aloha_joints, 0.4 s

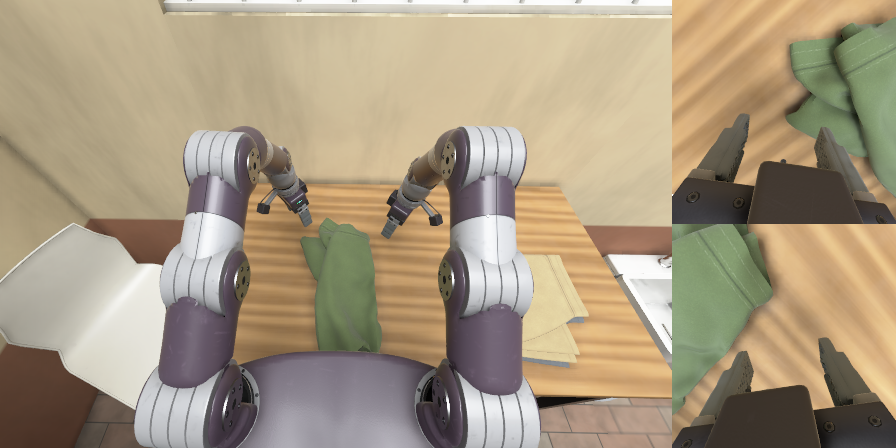R joints 1 55 -10 99 17 33 -70, 535 -162 919, 8 16 -98, 82 -58 -3, 72. L joints -5 59 -10 88 13 37 -56, 570 117 924, 9 -15 -99, -77 -64 2, 71. Torso joints 738. Base. Camera 18 1 1605, 60 1 -80, 1 -100 0
[-0.081, 1.025, -0.166, 1.536, 0.228, 0.651, -0.973, 0.76, 0.019, 0.964, -0.174, 1.720, 0.297, 0.575, -1.219, 0.76, 0.738, 0.000, 0.000, 0.000]

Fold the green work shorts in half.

[-0.069, 1.135, -0.179, 1.389, 0.271, 0.694, -1.171, 0.76, 0.039, 1.060, -0.179, 1.596, 0.346, 0.612, -1.450, 0.76, 0.738, 0.000, 0.000, 0.000]
